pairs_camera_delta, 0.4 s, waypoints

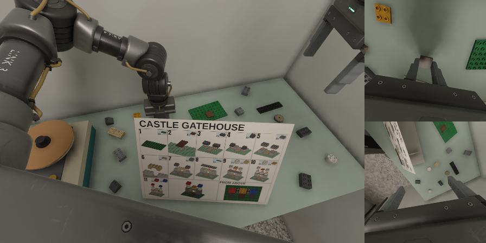R 290 -113 349, 0 57 82, 8 -82 57, 110. L -83 -2 698, 0 57 82, 99 -12 8, 30. Base. Camera 626, 0 -57 -82

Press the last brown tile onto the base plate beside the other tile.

R: position x=+1 y=-1 z=+0 | L: position x=+144 y=-62 z=+36 rotation rx=-0.1 ry=-6.0 rz=-8.4 grip=-30 | base forward=+0 left=+0 turn_left=+0.0
